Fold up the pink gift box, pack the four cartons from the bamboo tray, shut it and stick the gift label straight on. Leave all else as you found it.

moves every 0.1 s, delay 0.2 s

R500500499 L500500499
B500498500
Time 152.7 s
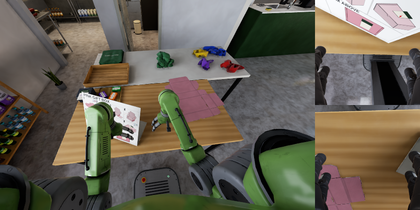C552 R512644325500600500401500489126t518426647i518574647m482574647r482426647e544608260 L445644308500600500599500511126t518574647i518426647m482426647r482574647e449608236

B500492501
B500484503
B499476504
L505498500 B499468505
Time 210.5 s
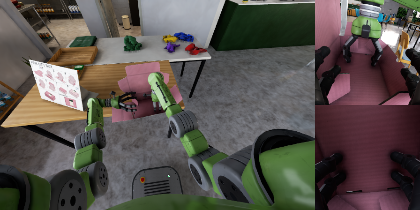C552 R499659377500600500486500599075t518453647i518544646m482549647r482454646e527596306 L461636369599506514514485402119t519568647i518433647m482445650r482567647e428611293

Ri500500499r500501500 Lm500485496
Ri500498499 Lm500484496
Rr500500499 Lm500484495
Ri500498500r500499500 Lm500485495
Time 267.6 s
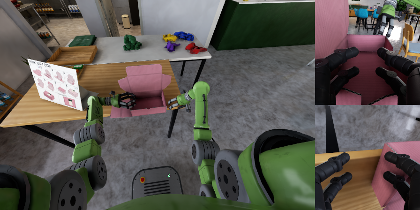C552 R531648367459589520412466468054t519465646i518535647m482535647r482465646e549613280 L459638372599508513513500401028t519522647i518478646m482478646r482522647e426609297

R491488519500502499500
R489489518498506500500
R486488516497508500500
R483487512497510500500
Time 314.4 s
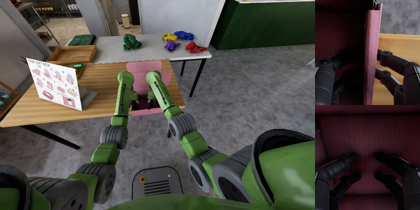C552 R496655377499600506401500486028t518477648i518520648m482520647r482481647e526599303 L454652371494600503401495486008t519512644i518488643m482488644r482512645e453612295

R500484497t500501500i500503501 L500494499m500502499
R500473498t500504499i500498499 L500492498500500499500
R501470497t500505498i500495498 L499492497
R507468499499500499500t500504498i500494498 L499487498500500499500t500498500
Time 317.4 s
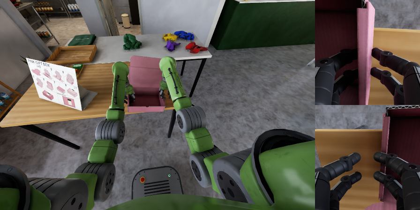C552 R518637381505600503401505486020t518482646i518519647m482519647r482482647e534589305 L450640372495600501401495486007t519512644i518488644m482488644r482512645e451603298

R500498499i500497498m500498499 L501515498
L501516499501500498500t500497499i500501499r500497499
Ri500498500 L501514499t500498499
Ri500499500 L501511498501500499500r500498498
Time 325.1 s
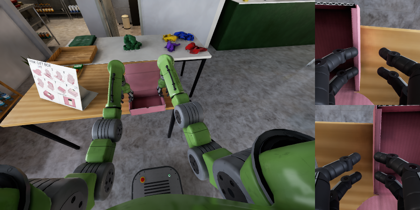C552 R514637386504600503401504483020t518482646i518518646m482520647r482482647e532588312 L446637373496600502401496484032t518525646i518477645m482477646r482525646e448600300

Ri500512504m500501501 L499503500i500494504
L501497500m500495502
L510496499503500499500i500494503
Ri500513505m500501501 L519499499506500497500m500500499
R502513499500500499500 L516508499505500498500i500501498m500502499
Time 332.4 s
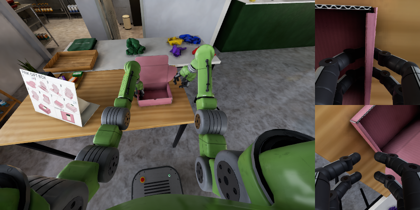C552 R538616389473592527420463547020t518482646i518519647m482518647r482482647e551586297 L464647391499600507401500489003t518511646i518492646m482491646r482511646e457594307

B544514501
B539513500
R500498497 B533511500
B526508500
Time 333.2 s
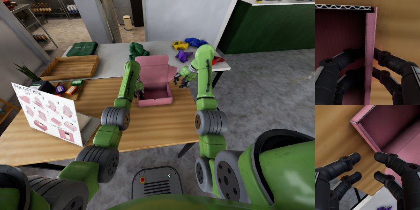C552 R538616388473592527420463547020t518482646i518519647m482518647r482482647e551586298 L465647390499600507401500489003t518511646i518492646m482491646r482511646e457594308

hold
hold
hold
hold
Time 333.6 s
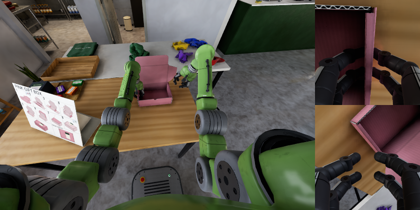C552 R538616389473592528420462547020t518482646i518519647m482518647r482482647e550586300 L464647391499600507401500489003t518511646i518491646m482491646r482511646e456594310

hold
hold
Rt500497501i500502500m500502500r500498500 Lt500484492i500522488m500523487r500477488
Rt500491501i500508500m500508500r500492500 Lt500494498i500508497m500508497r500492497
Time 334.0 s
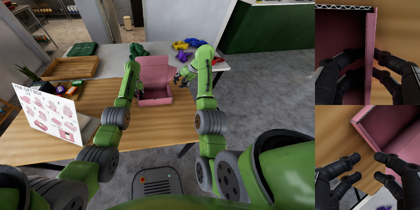C552 R538616389473592527420463547020t518482646i518519647m482518647r482482647e550586300 L464647391499600507401500489003t518511646i518492646m482491646r482511646e456594310

Rt500486500i500513499m500513499r500487499 Lt500501500i500499500m500499500r500501500
Rt500483500i500517500m500517500r500483500 Lt500501500i500499500m500499500r500501500
Rt500483500i500519500m500519500r500481500 Lt500502500i500499500m500499500r500501500
Rt500482500i500519500m500519500r500481500 Lt500502500i500498500m500498500r500502500
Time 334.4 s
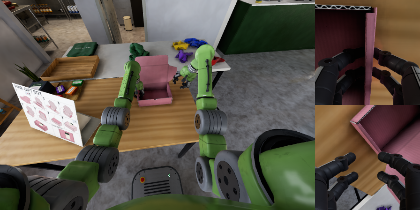C552 R538616389473592527420463547039t518472647i518527647m482527647r482473647e550586300 L464647391499600507401500489006t518512646i518490646m482490646r482512646e456594310

Rt500483500i500519500m500519500r500481500 Lt500506500i500493500m500493500r500505500
Lt500512500i500485500m500485500r500513500
Li500486500m500486500
hold
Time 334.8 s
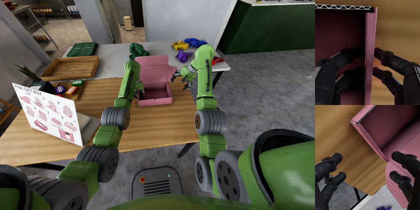C552 R538616389473592527420463547083t518450647i518549647m482549647r482451647e550586300 L464647391499600507401500489015t518517646i518486646m482486646r482516646e456594310

Li500496500m500496500
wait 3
R499499499
R494499497500496498500
R490498494499492495500e494503506 L500497499e500498502
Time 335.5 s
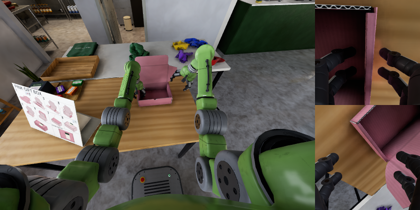C552 R538616389473592527420463547091t518447647i518554647m482554647r482446647e550586300 L464647391499600507401500489035t518526646i518474646m482474647r482526646e456594310

R488497493499490494500 L499488499
R487498493499490494500 L499477498
R487497493498490494500 L499464498
R487498493498491494500 L496457497
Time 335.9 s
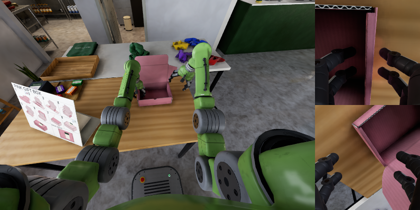C552 R535615388476594524414468539091t518447647i518554647m482554647r482446647e548586301 L464645391499600507401500489035t518526646i518474646m482474647r482526646e456593310

R488498493499491495500 L485458493501498500500
R488498493499490495500 L472465487503497500500
R487497493499490494500 L463473483504496500500
R486498493499490494500 L457478481504495499500
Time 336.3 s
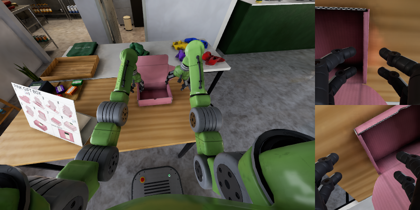C552 R530614385481596519407476527091t518447647i518554647m482554647r482446647e545584302 L462628390499600508401500488035t518526646i518474646m482474647r482526646e455585310

R487498493499491494500 L456481481504495499500
R488498493498491494500 L456482481504495500500
R488498493498490494500 L456482481504495500500
R488499493499490495500 L457481482504496500500
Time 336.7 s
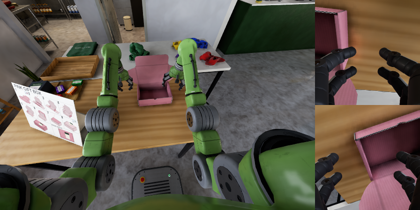C552 R525614383487598515402485513091t518447647i518554647m482554647r482446647e541583303 L445618383499599515402502481035t518526646i518474646m482474647r482526646e447585302

R488498493499491495500 L461482483503496500500
R489498493499491494500 L466485485503496501500
R489498493499491494500 L473488488503497501500
R490499494499491495500 L481491491502498500500
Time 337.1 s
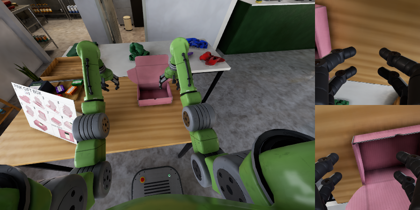C552 R520613380493599511400493499091t518447647i518554647m482554647r482446647e537581303 L427610376499598521403504475035t518526646i518474646m482474647r482526646e440585295

R494498496 L491495495
L498498498
L501499499
hold
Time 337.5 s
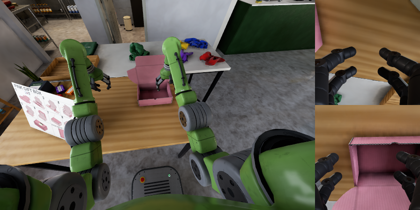C552 R516613378499600509401500488091t518447647i518554647m482554647r482446647e534580303 L418607373498597524404505472035t518526646i518474646m482474647r482526646e436584293

R501500499
hold
hold
L501499499
hold
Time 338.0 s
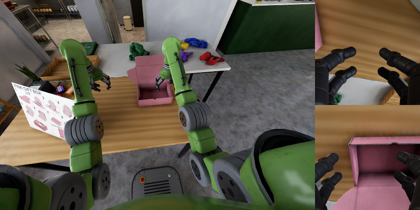C552 R516613378499600509401500488091t518447647i518554647m482554647r482446647e534580303 L418607373497597524404504472035t518526646i518474646m482474647r482526646e436584293

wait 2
R500498499e500497502 L501498499e500498501
R500494499e500493502 L501494499e500494501
R501488498e500489502 L501488499e500489502
R501483498e500485502 L500483499e500485502
R501478499e499480503 L500478498e500480502
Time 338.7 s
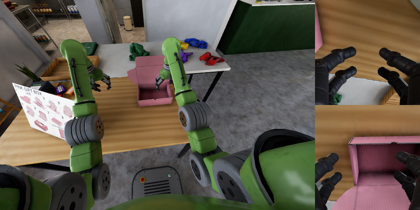C552 R516613378499600509401500488091t518447647i518554647m482554647r482446647e534580303 L418607373497597524404504472035t518526646i518474646m482474647r482526646e436584292

R500474499e499475503 L501474498e500476502
R500475499e499475502 L501474499e500476502
R501476498e500477502 L501476499e500477502
R501478498e500479502 L500478499e500478501
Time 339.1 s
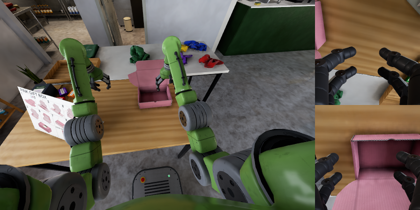C552 R516612378499600509401500488091t518447647i518554647m482554647r482446647e534579303 L418606373497597524404504472035t518526646i518474646m482474647r482526646e436583293

R501478499e500479502 L500478499e500478501
R500479499e499478503 L500478498e500479502
R500478499e499478502 L501477498e500479502
R501477499e499478502 L501477499e500478502
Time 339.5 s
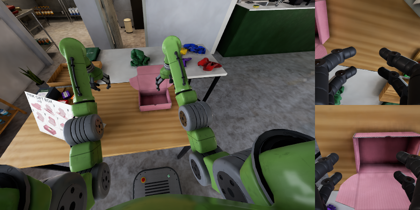C552 R516612378499600509401500488091t518447647i518554647m482554647r482446647e534579303 L418606373497597524404504472035t518526646i518474646m482474647r482526646e436583293

R501477499e500478502 L501477499e500478502
R501478498e500479502 L501478499e500479502
R500481498e499481502 L501480499e500481501
R500481499e499481502 L500481499e500481501
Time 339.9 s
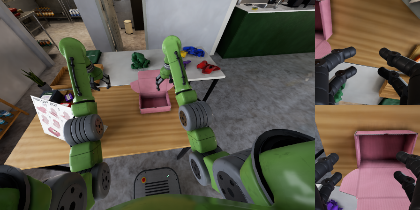C552 R516612378499600509401500488091t518447647i518554647m482554647r482446647e534579303 L418606373497597524404504472035t518526646i518474646m482474647r482526646e436583293

R501479499e499479503 L500479498e500480501
R501478499e500479503 L500478498e500480502
R501480498e500481502 L501480498e500481502
R501481498e499482502 L501481499e500482502
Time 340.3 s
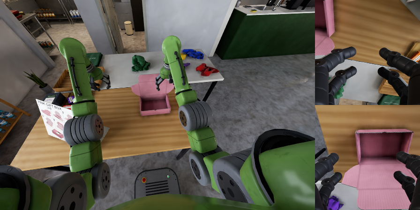C552 R516612378499600509401500488091t518447647i518554647m482554647r482446647e534579303 L418606373497597524404504472035t518526646i518474646m482474647r482526646e436583293

R501482499e499482503 L501481499e500482502
R500484499e499484503 L501484499e501483501
R500489499e500488501 L501489499e501487500
R501495498e500494502 Le500495501
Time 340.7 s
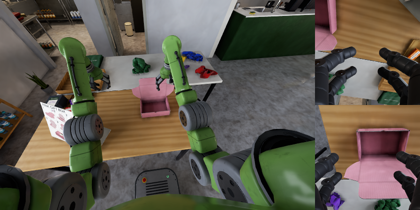C552 R516612378499600509401500488091t518447647i518554647m482554647r482446647e534578303 L418605373497597524404504472035t518526646i518474646m482474647r482526646e436583293

R501498498e500498502 Le500499502
Re499500503
Re500499502 Le500499501
L500498498
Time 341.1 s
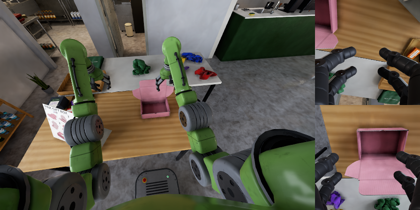C552 R516613378499600509401500488091t518447647i518554647m482554647r482446647e534579303 L418607373497597524404504472035t518526646i518474646m482474647r482526646e436584292

hold
B501503500
B504508500
B507514500
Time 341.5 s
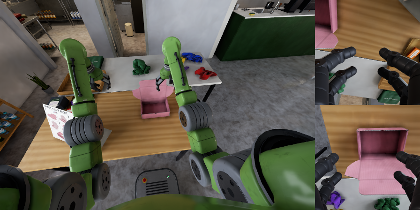C552 R516613378499600509401500488091t518447647i518554647m482554647r482446647e534579302 L418607373497597524404504472035t518526646i518474646m482474647r482526646e436583292

B510520500
B514526500
B517532500
B519537500
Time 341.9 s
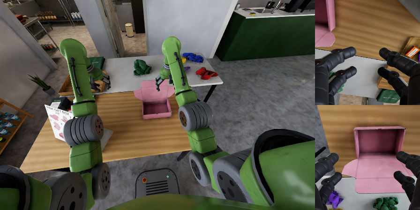C552 R515613378498600509401499488091t518447647i518554647m482554647r482446647e533579303 L417606373497597524404504472035t518526646i518474646m482474647r482526646e434583293

B521542500
B524546500
L500499498 B526550500
B528554500
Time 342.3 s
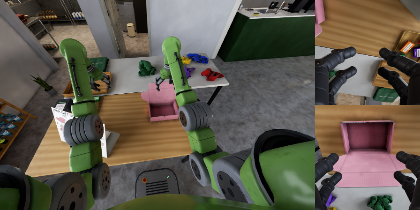C552 R515613378499600509401500488091t518447647i518554647m482554647r482446647e534579303 L418606373497597524404504472035t518526646i518474646m482474647r482526646e436583292

B529557501
B531560501
B532562500
B533564500
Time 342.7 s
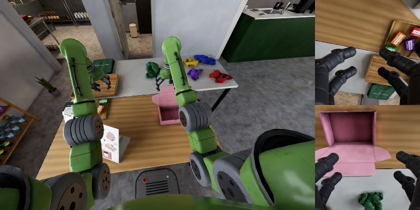C552 R515613378499600509401500488091t518447647i518554647m482554647r482446647e533579303 L418606373497597524404504472035t518526646i518474646m482474647r482526646e435583293

B533565500
B534566500
B534565500
B533564500
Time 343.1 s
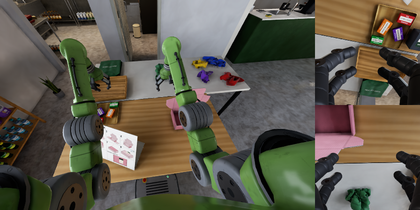C552 R516613378499600509401500488091t518447647i518554647m482554647r482446647e534579302 L418607373497597524404504472035t518526646i518474646m482474647r482526646e436583292

B532563500
B531561500
B530559500
B529556500
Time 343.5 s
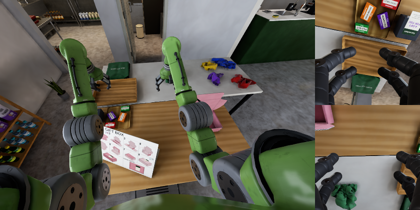C552 R516613378499600509401500488091t518447647i518554647m482554647r482446647e535579302 L418607373498597524404505472035t518526646i518474646m482474647r482526646e437583292

B527553500
B525548501
B523544501
B521539500
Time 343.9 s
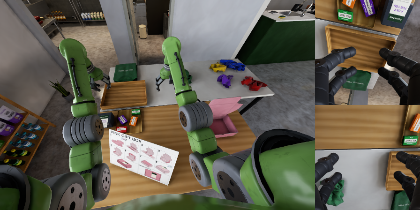C552 R516613378499600509401500488091t518447647i518554647m482554647r482446647e535579302 L418607373498597524404505472035t518526646i518474646m482474647r482526646e437583292

B518534499
B515529500
B511523500
B508517500
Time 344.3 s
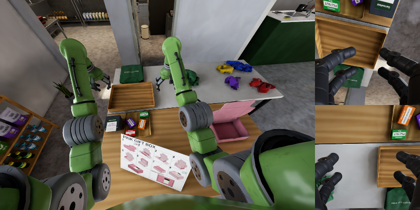C552 R516613378499600509401500488091t518447647i518554647m482554647r482446647e536579302 L418607373498597524404505472035t518526646i518474646m482474647r482526646e437583292

B506511500
B503505500
hold
hold
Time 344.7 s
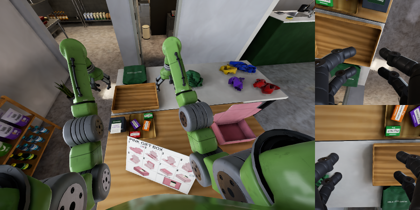C552 R516613378499600509401500488091t518447647i518554647m482554647r482446647e536579302 L419607373498597524404505472035t518526646i518474646m482474647r482526646e438583292

hold
hold
hold
R492513497
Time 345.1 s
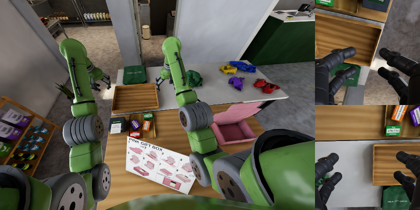C552 R516613378499600509401500488091t518447647i518554647m482554647r482446647e534579302 L418606373497597524404504472035t518526646i518474646m482474647r482526646e436583292

R486527496
R481538494
R479541493
R478544493
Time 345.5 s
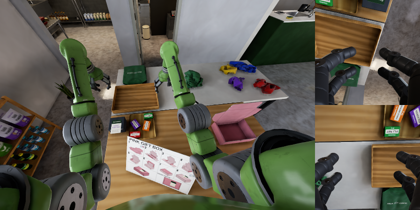C552 R513618377499600509401500488091t518447647i518554647m482554647r482446647e534583302 L418607373498597524404504472035t518526646i518474646m482474647r482526646e436583292

R478545493
R478545493
R478544494
R478544494
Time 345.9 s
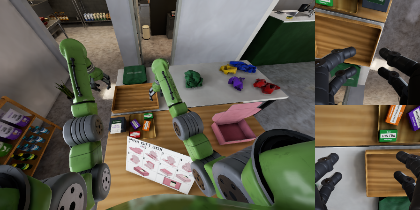C552 R503637375499600509401500488091t518447647i518554647m482554647r482446647e530594299 L418606373497597524404504472035t518526646i518474646m482474647r482526646e436583292

R477544493
R478544493
R478543493500500500500
R480539494
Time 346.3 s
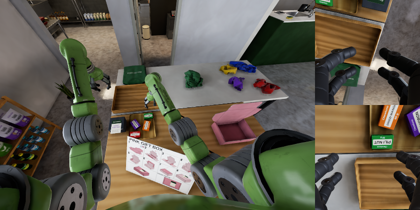C552 R493657373499600509401500488091t518447647i518554647m482554647r482446647e526603298 L418606373497597524404504472035t518526646i518474646m482474647r482526646e436583292

R483535495
R486527496
R490519496
R495509497
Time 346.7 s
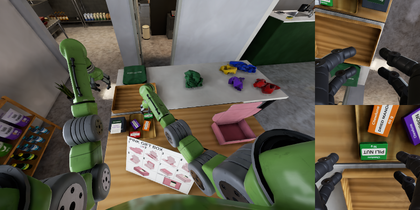C552 R484674371500600508401501488091t518447647i518554647m482554647r482446647e522608298 L418607373497597524404504472035t518526646i518474646m482474647r482526646e436583292

hold
hold
R502499499
hold
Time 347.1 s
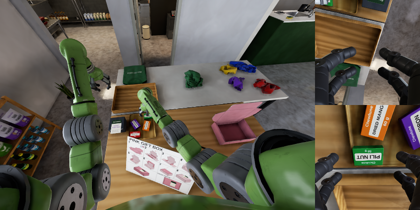C552 R481680370500600508401501488091t518447647i518554647m482554647r482446647e521610298 L418606373498597524404504472035t518526646i518474646m482474647r482526646e436583292

hold
hold
R502499500
hold
hold
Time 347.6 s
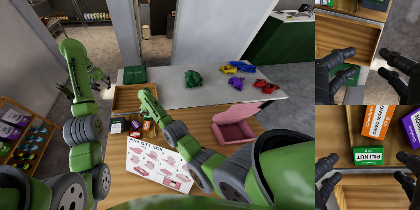C552 R482680370499600508401500488091t518447647i518554647m482554647r482446647e521610298 L418607373498597524404504472035t518526646i518474646m482474647r482526646e436583292

hold
R500513504
R498526508500499500500
R498532509
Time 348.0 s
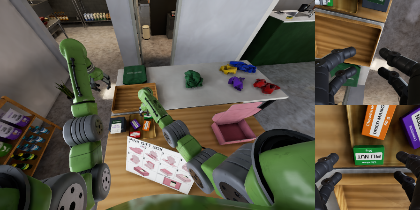C552 R482680371499600509401500488091t518447647i518554647m482554647r482446647e521610298 L418606373498597524404504472035t518526646i518474646m482474647r482526646e436583292

R498531508
R499526505
R500520501
R501515499
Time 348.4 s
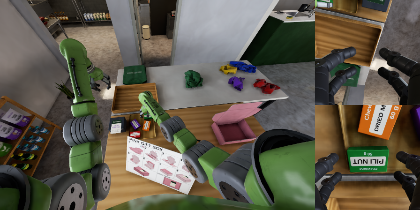C552 R481694375500600508401501487091t518447647i518554647m482554647r482446647e518610304 L418607373497597524404504472035t518526646i518474646m482474647r482526646e436583292

R501511498
R501505498
hold
hold
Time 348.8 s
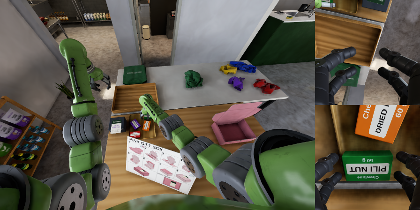C552 R481700375499600508401500487091t518447647i518554647m482554647r482446647e517610307 L418606373497597524404504472035t518526646i518474646m482474647r482526646e436583292

Rt500507500i500496500m500496500r500504500
hold
Rt500505500
Rt500497500i500496500m500496500r500504500
Ri500496500m500496500r500504500
